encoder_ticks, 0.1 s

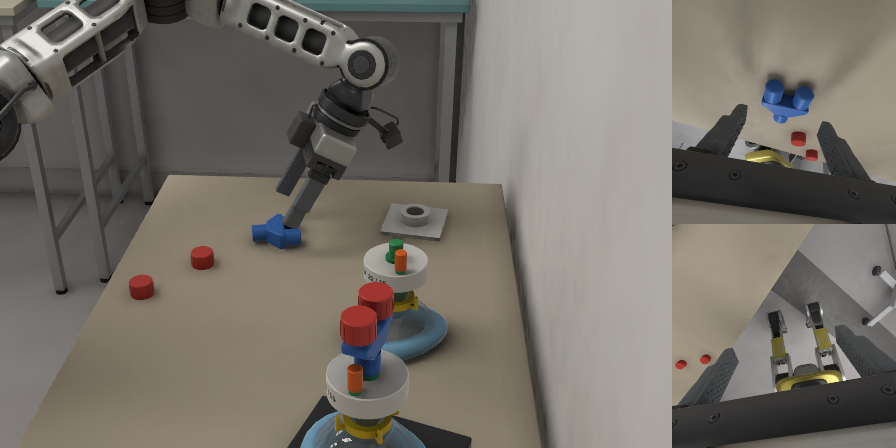R joints 139 9 -97 82 -42 98 -107, 341 19 275, 0 0 -100, 0 -100 0, 110. L joints 11 112 -34 82 132 -98 32, 239 533 54, -29 -41 -86, 81 -59 0, 80. Torso joints 304. Base. Camera 1017 -137 604, -62 60 -50, 70 71 -1
3628,2150,943,2982,1566,3161,836,110,2168,3326,1665,2978,3552,928,2412,80,304,0,0,2048

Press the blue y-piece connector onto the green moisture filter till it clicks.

3628,2150,943,2982,1566,3161,836,110,2173,3314,1639,2996,3542,959,2410,80,303,0,0,2048
